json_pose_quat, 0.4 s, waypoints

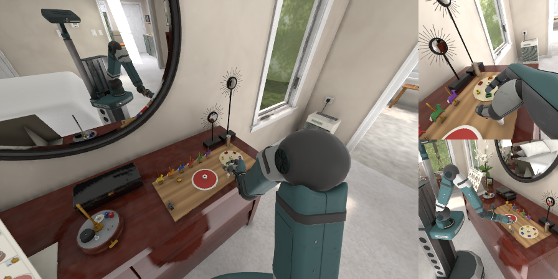R 580 82 93, 60 62 -50, 72 -69 1, 19, tips 15 23 124, 15 71 125, 7 44 74. Base. Camera 27 173 675, 80 0 -60, 0 -100 0
{"arm": {"position": [0.580, 0.082, 0.093], "rotation": [0.192, -0.796, -0.342, -0.462], "gripper": 0.019, "thumb": [0.015, 0.023, 0.124], "index": [0.015, 0.071, 0.125], "middle": [0.007, 0.044, 0.074]}, "base": [0.000, 0.000, 0.000]}

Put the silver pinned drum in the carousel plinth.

{"arm": {"position": [0.606, 0.028, 0.094], "rotation": [0.176, -0.800, -0.285, -0.498], "middle": [0.007, 0.044, 0.073]}}
